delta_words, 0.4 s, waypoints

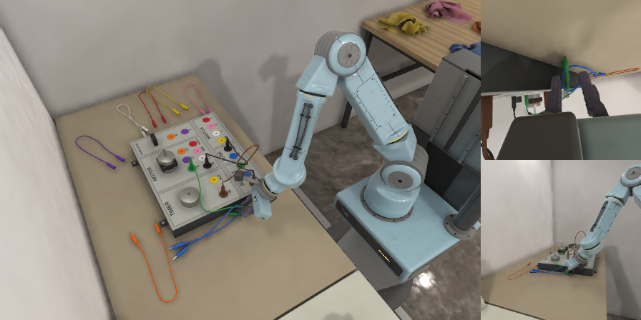R 2 876 603, -63 78 -3, 8 2 -100, 26. Base. Camera 918, -1 74 67, 100 2 0

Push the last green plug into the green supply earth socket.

R left 2 tipnear 1 ccw 1 tipleft 1
